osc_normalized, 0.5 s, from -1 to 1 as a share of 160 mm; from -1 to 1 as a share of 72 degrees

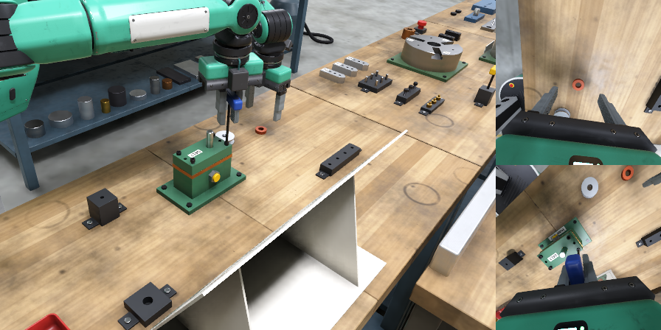R 630 188 160, -1 0 -100, 62 79 -1, 17. L 604 419 67, 0 0 -100, 97 -23 0, 80. Camera 984 -468 580, -34 74 -58, 88 46 7

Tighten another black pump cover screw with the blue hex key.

[0.000, 0.002, -0.001, -0.002, -0.008, -0.665, 1.00, 0.000, 0.000, 0.000, 0.000, 0.000, 0.000, -0.45]
